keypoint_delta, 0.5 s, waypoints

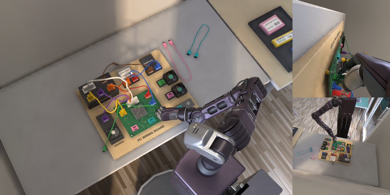R 110 1546 611, -53 54 66, -84 -21 -51, 1, tips 9 30 103, 13 49 106, 6 38 53, -8 37 47, -18 35 43. Base. Camera 1583, 3 92 40, 100 -3 0

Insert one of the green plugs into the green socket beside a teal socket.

R500497501498502497506504502t512529485i507467480r500500500l501499500 B500500500
